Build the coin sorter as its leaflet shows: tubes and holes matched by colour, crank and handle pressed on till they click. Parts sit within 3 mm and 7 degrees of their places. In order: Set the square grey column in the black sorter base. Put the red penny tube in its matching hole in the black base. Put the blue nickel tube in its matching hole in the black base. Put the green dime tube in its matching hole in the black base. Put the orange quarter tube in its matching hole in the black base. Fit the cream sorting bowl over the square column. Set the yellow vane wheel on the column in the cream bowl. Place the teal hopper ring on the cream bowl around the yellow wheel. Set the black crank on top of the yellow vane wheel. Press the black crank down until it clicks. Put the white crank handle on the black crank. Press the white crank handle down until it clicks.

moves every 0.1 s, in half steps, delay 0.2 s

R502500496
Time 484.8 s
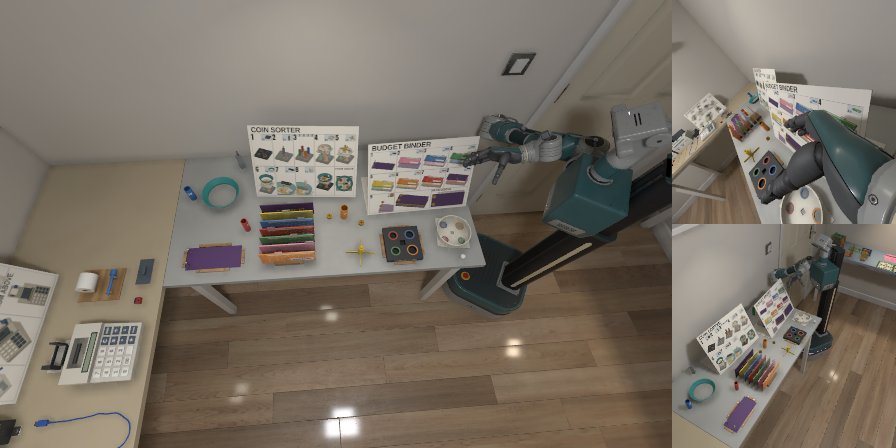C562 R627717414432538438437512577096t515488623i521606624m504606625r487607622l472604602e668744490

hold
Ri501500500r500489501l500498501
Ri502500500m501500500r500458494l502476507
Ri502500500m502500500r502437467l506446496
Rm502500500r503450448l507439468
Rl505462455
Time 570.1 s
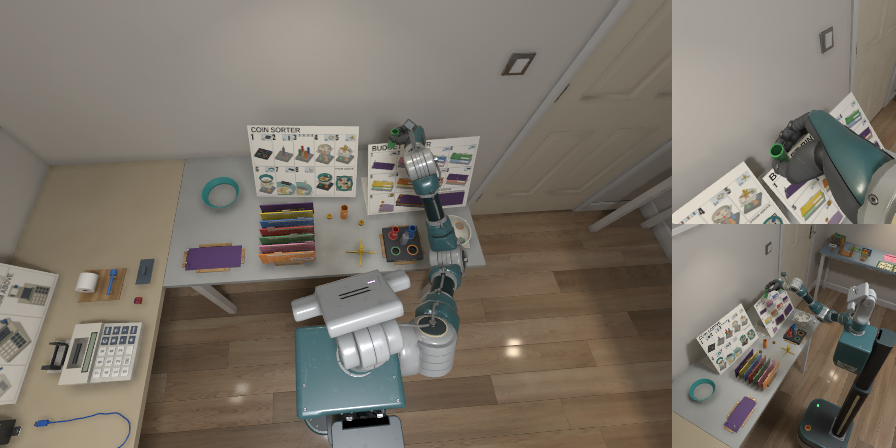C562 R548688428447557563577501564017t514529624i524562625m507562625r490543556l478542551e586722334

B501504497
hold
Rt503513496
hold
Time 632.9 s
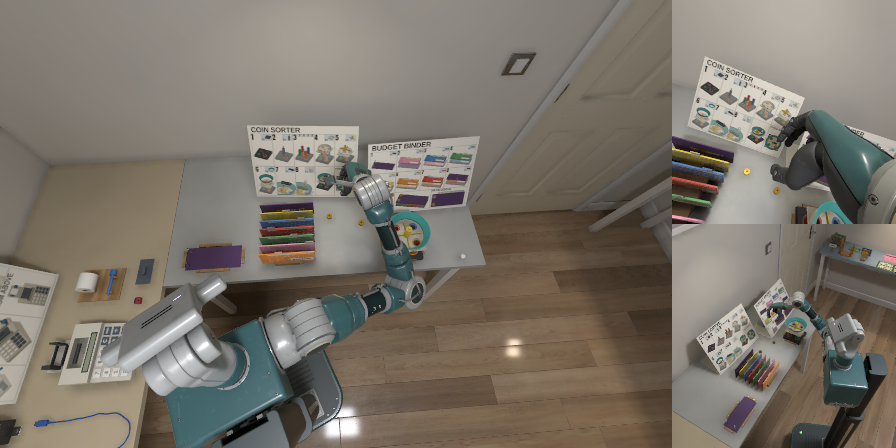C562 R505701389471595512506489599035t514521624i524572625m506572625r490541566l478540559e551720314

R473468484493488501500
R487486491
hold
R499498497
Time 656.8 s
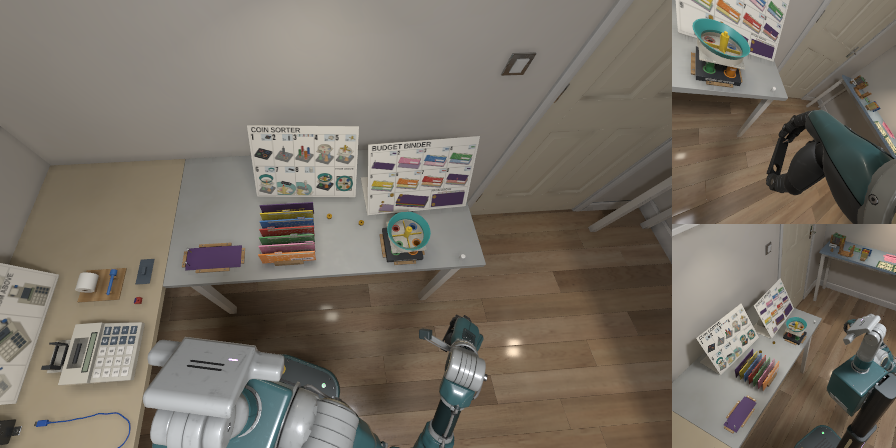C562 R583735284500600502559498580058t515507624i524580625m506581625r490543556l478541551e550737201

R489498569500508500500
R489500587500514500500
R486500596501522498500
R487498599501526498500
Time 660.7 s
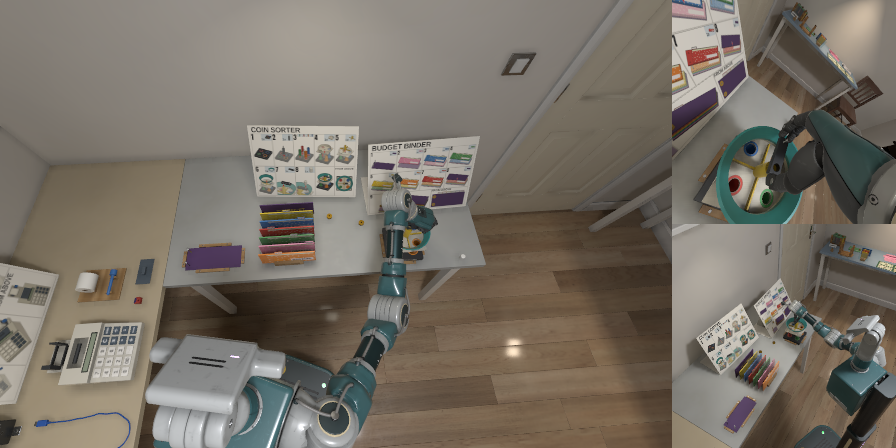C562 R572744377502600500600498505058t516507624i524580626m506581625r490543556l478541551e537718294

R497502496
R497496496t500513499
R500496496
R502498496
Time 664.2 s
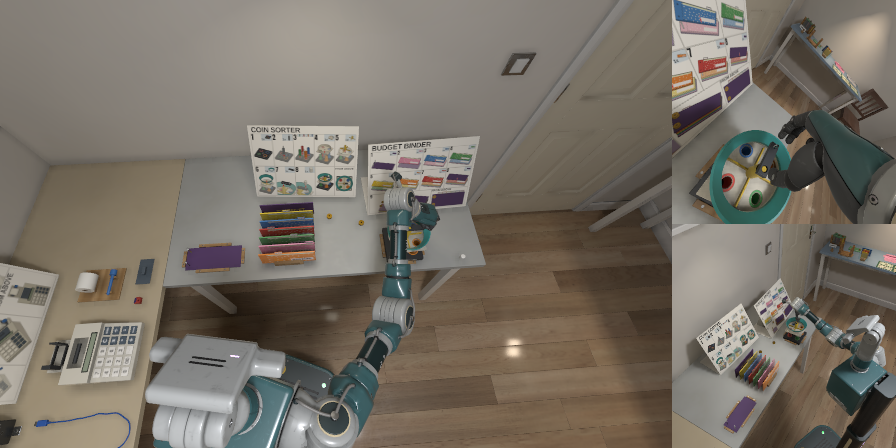C562 R572738376503600500598497518045t515516624i524577626m506576625r490540566l479539559e540717293

R492498494501464498500t500503500i500497500m500498500
R493500492501464498500t501510498i500494499m500494499r500500499l501500500
R493498492502464501500t502527493i498487497m499487496r500500497l501501498
R493498492502464501500t500500501i500499500m500499500r500501500l500501500
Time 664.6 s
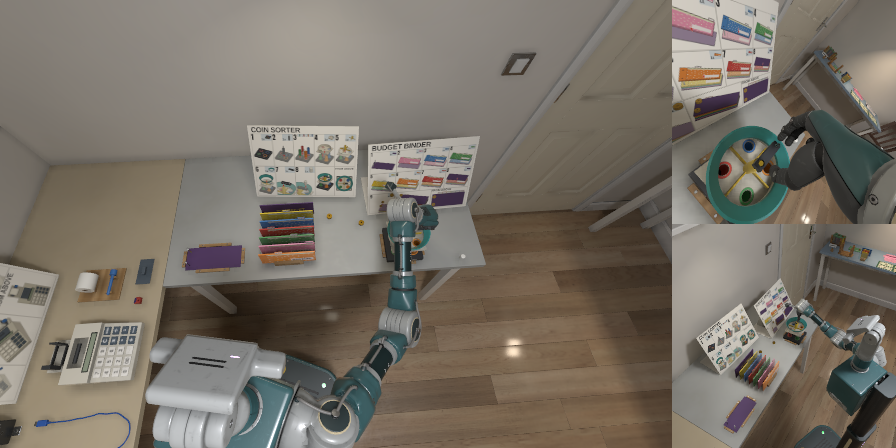C562 R571737375504600501590496543038t515520624i524573625m506573625r490540566l479539559e545721286

R493498492501466498500t499490503i501505502m500505502r500500501l500500501
R491498491501466498500i501507502
R492498489503464499500t499494501
R494498490503464499500
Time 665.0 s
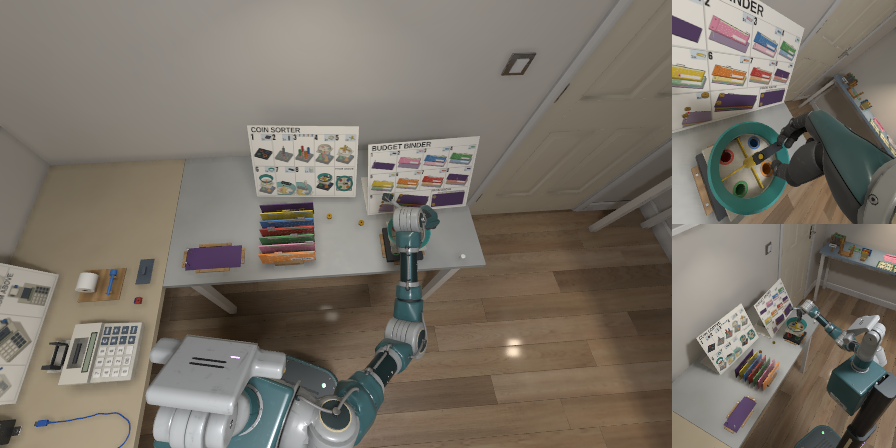C562 R570738373505600503576495565031t515525624i524571625m506571625r490540566l479539559e549724280

R493498492500464500500e523498473
R492498494500464500500
R493500492503464499500
R494502490503466499500
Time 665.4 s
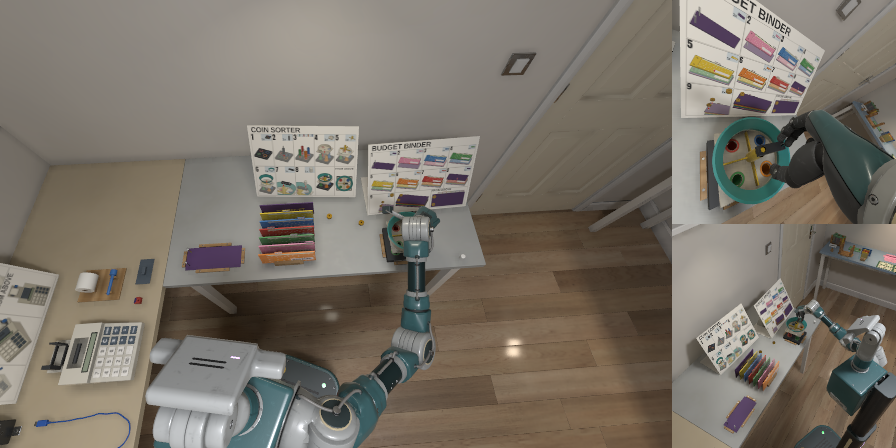C562 R569738372504600504555494583035t515522625i524572626m506572625r490540566l479539559e553725274

R493504492502466501500
R495506493502464501500
R495510493502464501500
R495512493503464499500
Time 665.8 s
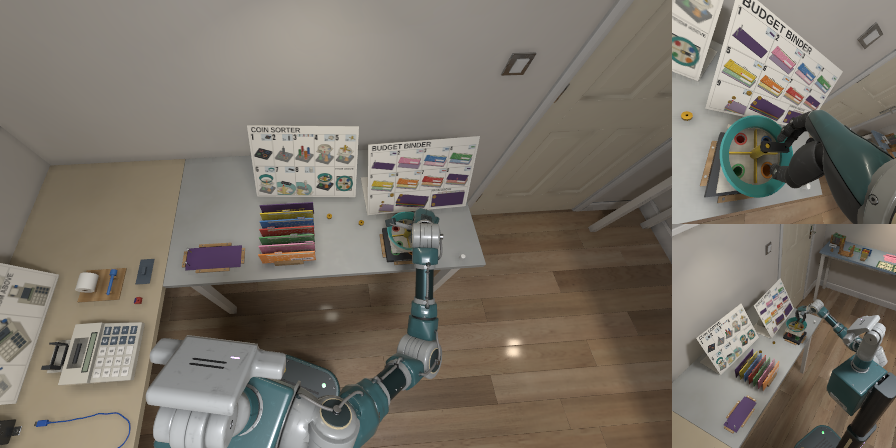C562 R568738370503600507532493595035t515522625i524572626m506572625r490540566l479539559e557725269

R494512495503466499500
R496512495500468500500
R497506496500474500500
R498502499502480501500
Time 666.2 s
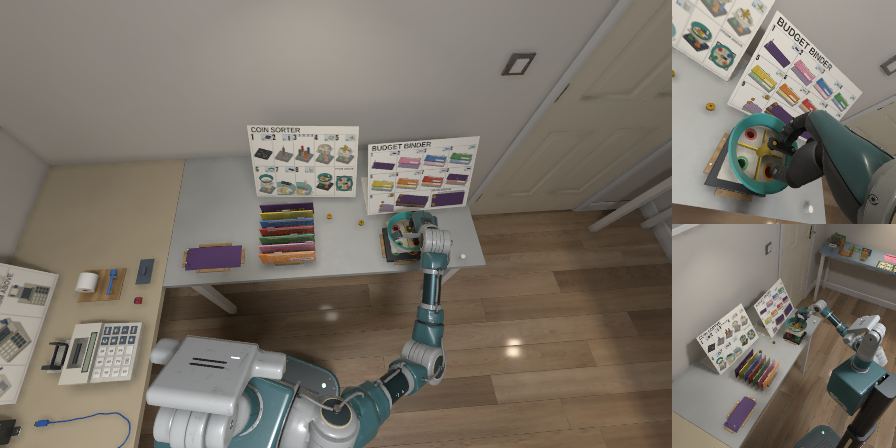C562 R567741369501600508506491599035t515522625i524572626m506572625r490540566l479539559e559725265

hold
R496500498500496500500
hold
hold
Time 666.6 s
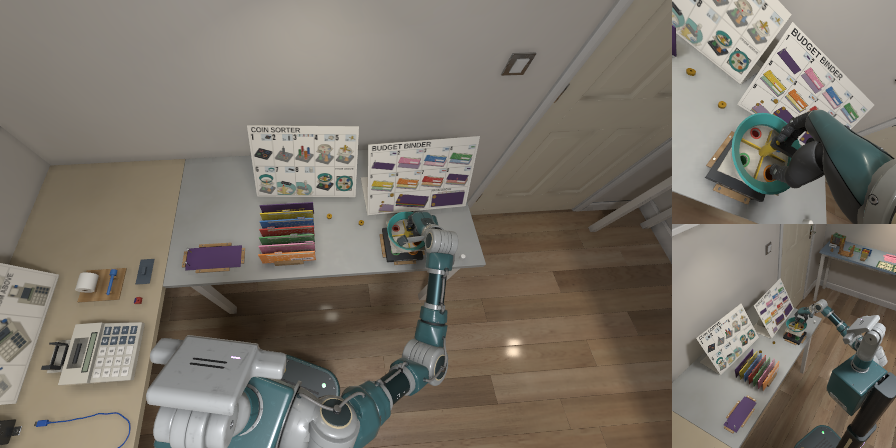C562 R567742369499600509494491599035t515522625i524572626m506572625r490540566l479539559e560724265

R498504499500498500500
R497510501500496500500
R496510500
R496508498
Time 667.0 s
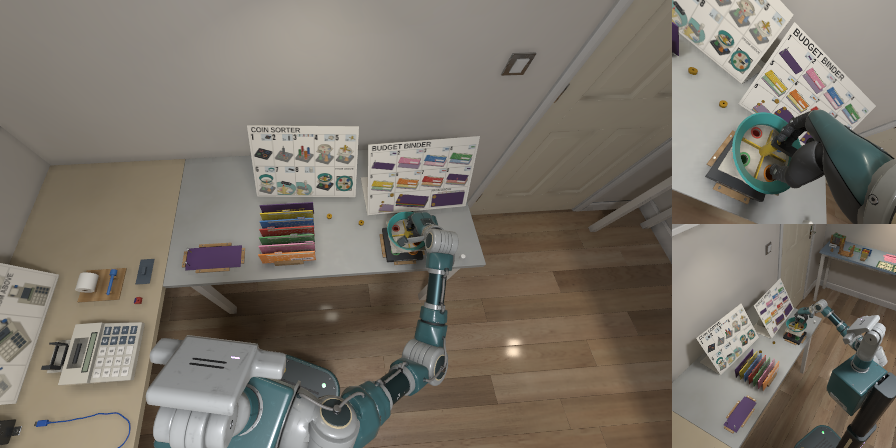C562 R567743369500600509492491599035t515522625i524572626m506572625r490540566l479539559e560724265

R496512498
R496522498
R497530496
R499538497i500501500
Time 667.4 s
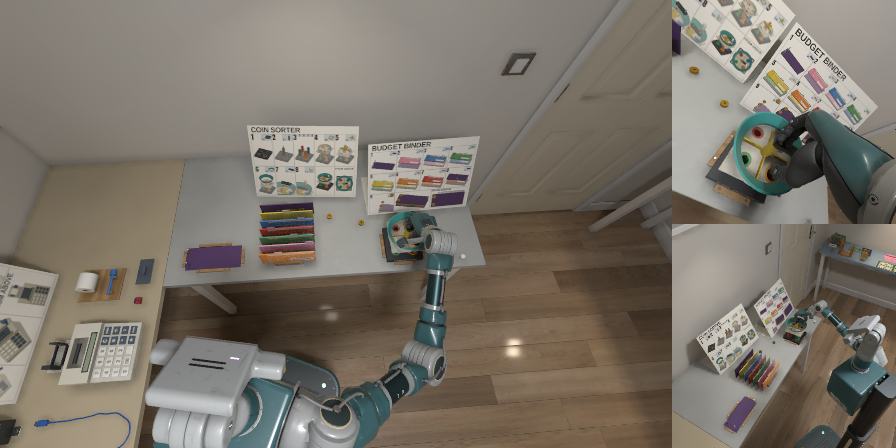C562 R567744370499600510491490599035t515522625i524572625m506572625r490540566l479539559e559725265

R499546497m500501501
R498552495
R498552495i500502501
R498552495m501502502
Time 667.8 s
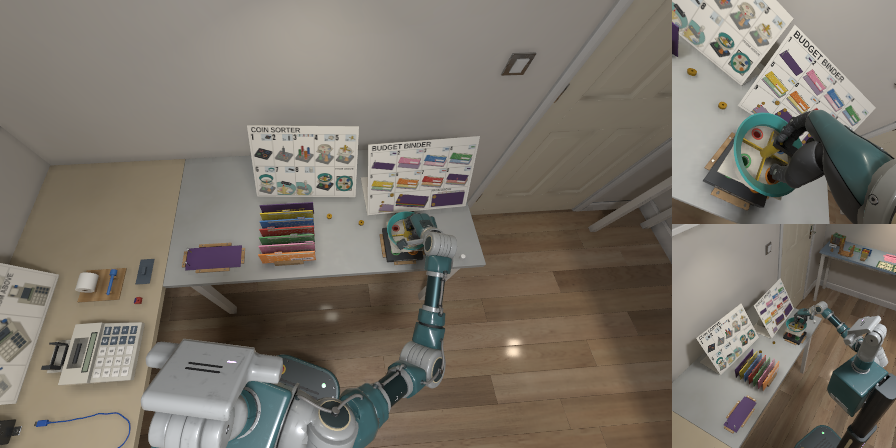C562 R567745370499599513491487599034t515522625i524571624m506571624r490540566l479539559e559726264

Ri500502502m501502503
Rm501503503
R498552495i500502502
R498558495
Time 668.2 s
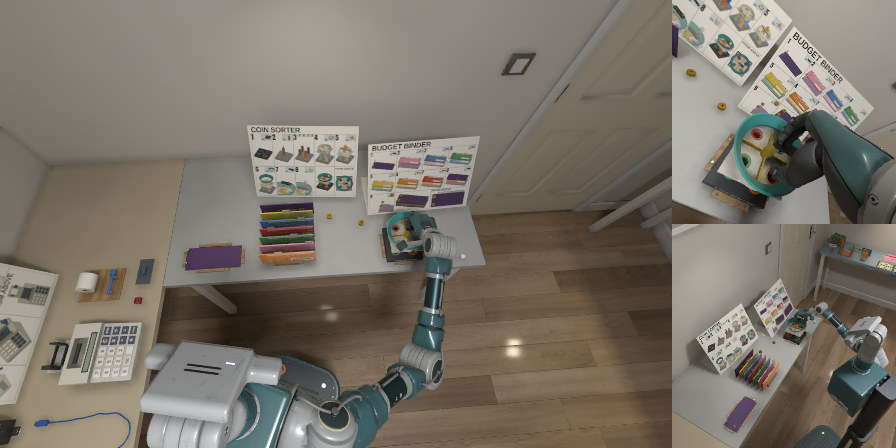C562 R567745370499599515491485599035t515522625i524572625m506572624r490540566l479539559e559727264

R498564495
R498568495
R498572495
R498574495m500502503
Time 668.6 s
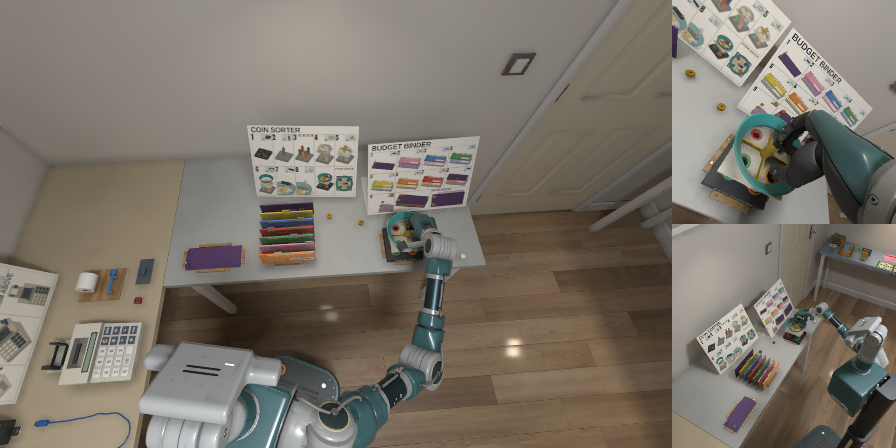C562 R567745370499599516492484598036t515522625i524573625m507573625r490540566l479539559e558727263

hold
Rm500501503
hold
R502504505500500500500
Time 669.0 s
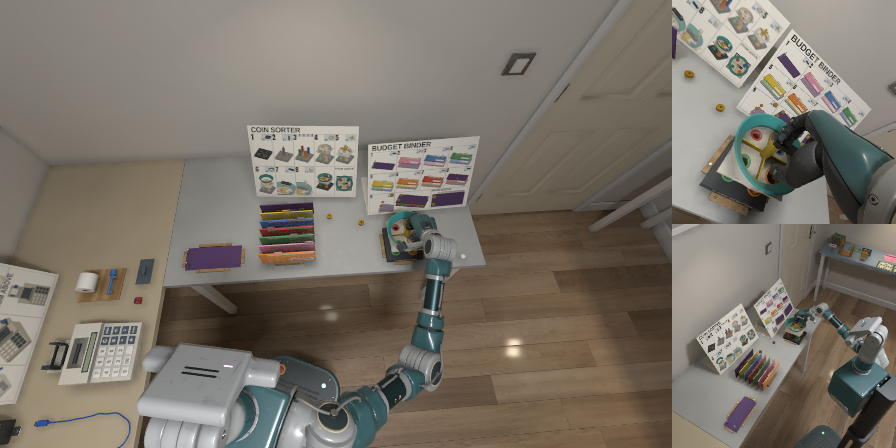C562 R567745370499598517491483598037t515522625i524573625m506573625r490540566l479539559e558727263

Ri499500501
Ri500499500
Rm499500500
R492508494494500499500i500499499
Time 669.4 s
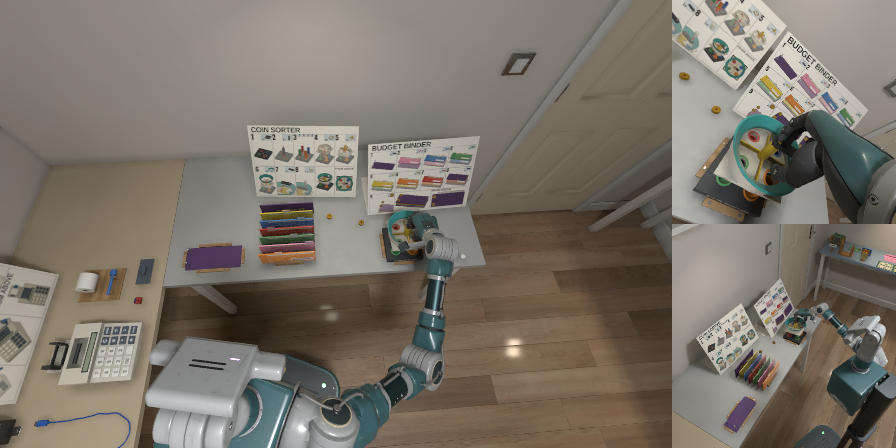C562 R568745372498598520492480598037t515521625i523574626m507573626r490540566l479539559e558728262

R496508495m500499500
hold
hold
hold
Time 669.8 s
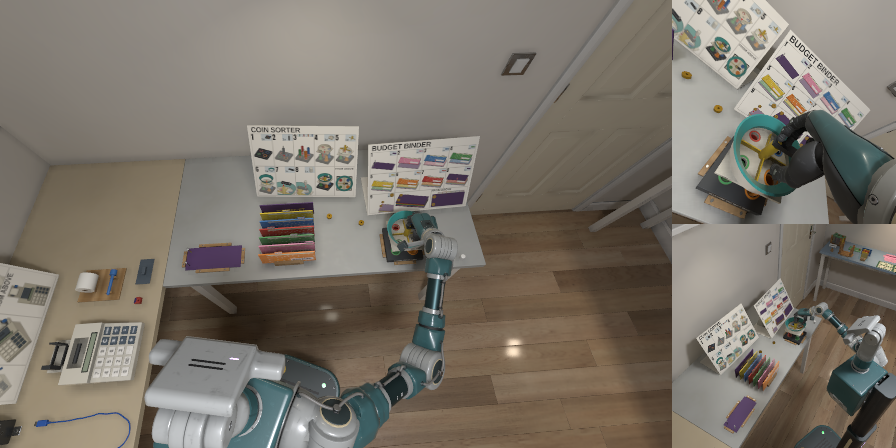C562 R568745371499598518491482598036t515521625i523572625m506573626r490540566l479539559e558728263

hold
R497506494
R496506491
R497504489
R497502489m500501500
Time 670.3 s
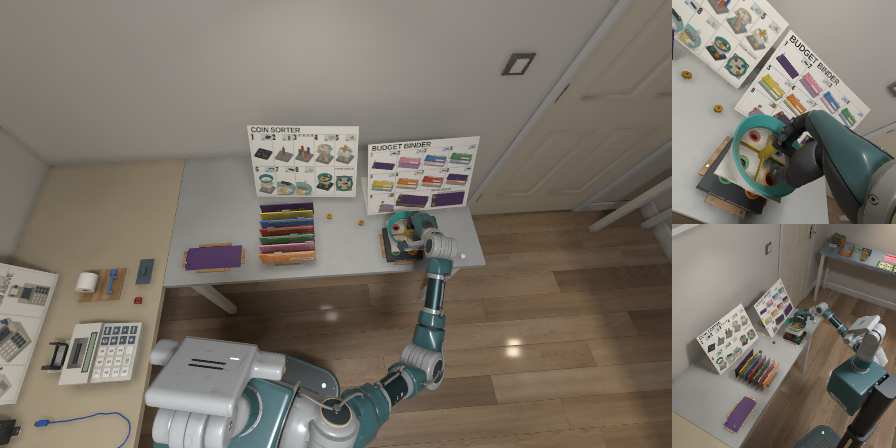C562 R568745371499598518491482598035t515521625i523572625m506572626r490540566l479539559e559727263

R497498494
R496492495
R496478498
R496468498
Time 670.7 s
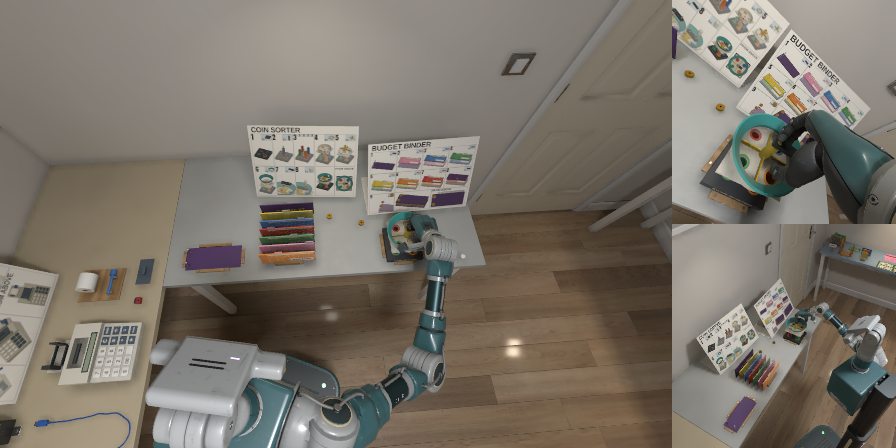C562 R567745370499598517492483598035t515521625i523572625m506572625r490540566l479539559e559728261

R496476498
hold
hold
hold
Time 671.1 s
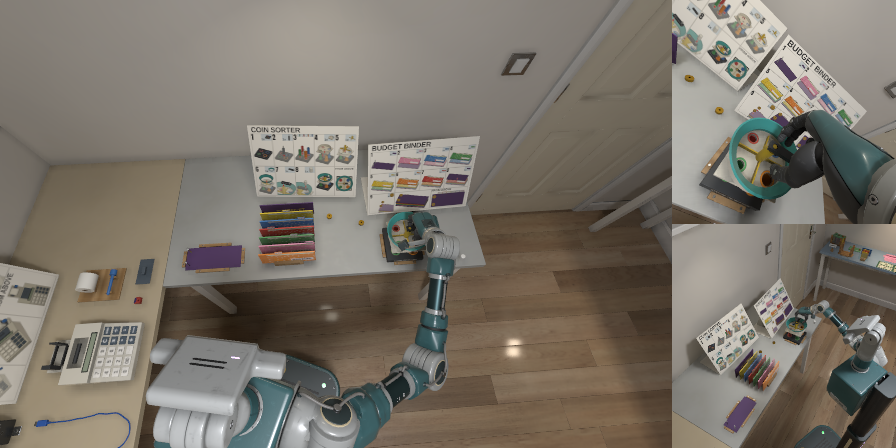C562 R567740369499599517491483598036t515521625i523572625m506573626r490540566l479539559e560726262

R508486493501504503500
R520476483500510504500
R533478475498520508500
R541488469498528512500
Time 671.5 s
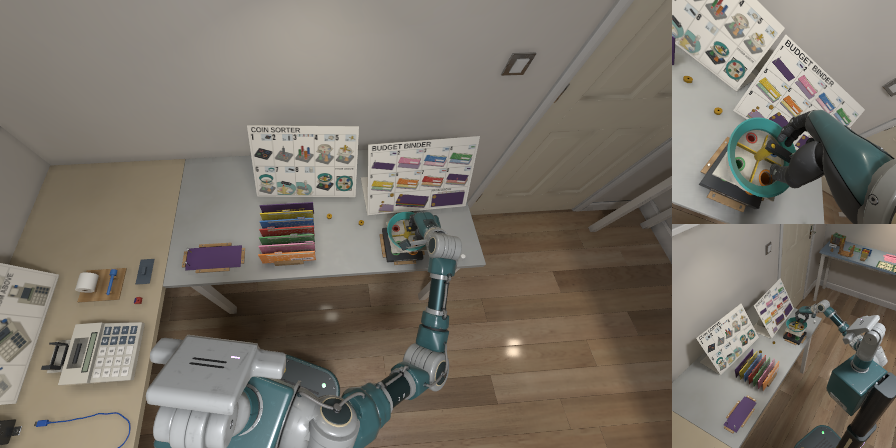C562 R569739369498599517494483598036t515521625i523572625m506573626r490540566l479539559e560726262

R544494467500532513500
R542498467502532514500
R537500472502532514500
R534502473502534514500
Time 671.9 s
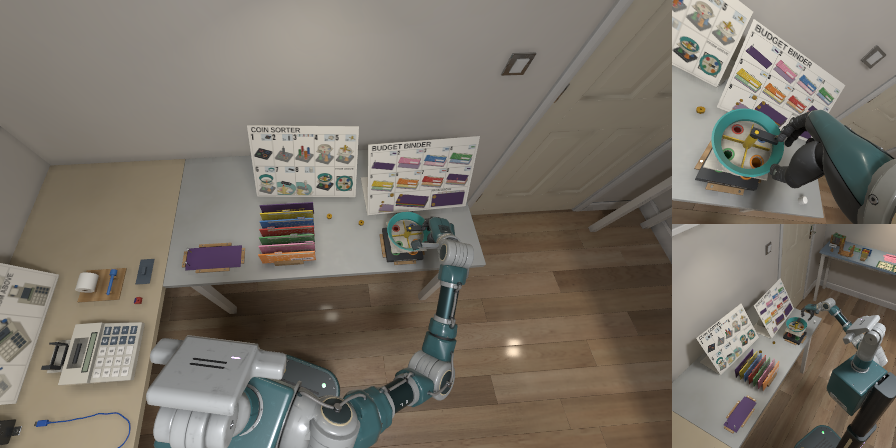C562 R578737362492598517516484597036t515521625i523572625m506573626r490540566l479539559e563725257

R532504474502534514500
R532504474504532513500
R532504474504532513500
R529504474505532512500
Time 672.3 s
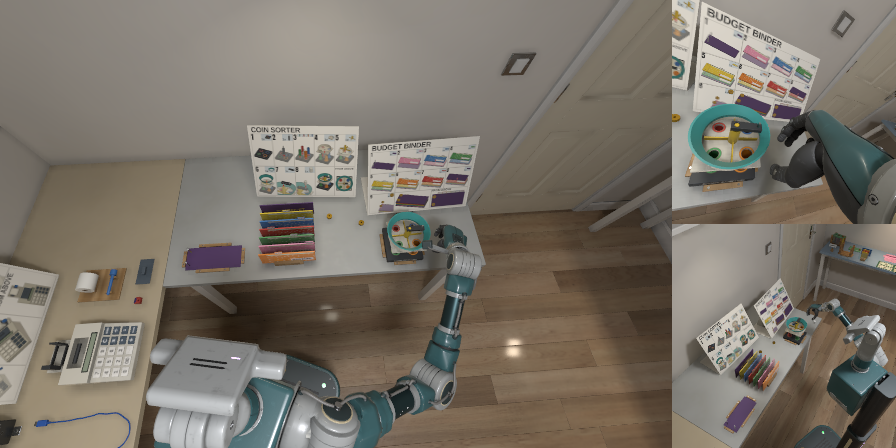C562 R586737357486597521541486590036t515521625i523572625m506573626r490540566l479539559e563727252

R529504474507532513500
R528506476507532513500
R528506476508534511500
R527508478510534512500
